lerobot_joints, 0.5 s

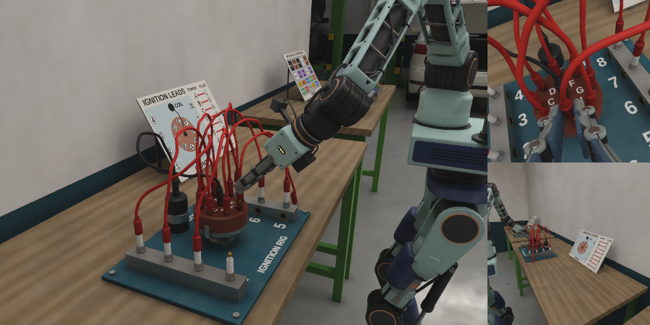R joints -73 47 -2 88 -58 52 119, 406 500 993, 70 -10 -71, -15 -99 -1, 15. Torso joints 416. Base. Camera 92 1185 1328, 39 -85 -36, -91 -42 0
{"j1.pos": -72.7, "j2.pos": 46.6, "j3.pos": -2.4, "j4.pos": 88.2, "j5.pos": -57.5, "j6.pos": 52.5, "j7.pos": 119.5, "grip.pos": 11, "t1.pos": 416.4, "forward.pos": 0.0, "left.pos": 0.0, "turn_left.pos": 0.0}

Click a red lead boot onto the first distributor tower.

{"j1.pos": -72.9, "j2.pos": 47.5, "j3.pos": -2.9, "j4.pos": 88.4, "j5.pos": -58.3, "j6.pos": 51.6, "j7.pos": 120.3, "grip.pos": 5, "t1.pos": 416.4, "forward.pos": 0.1, "left.pos": 0.1, "turn_left.pos": 0.0}
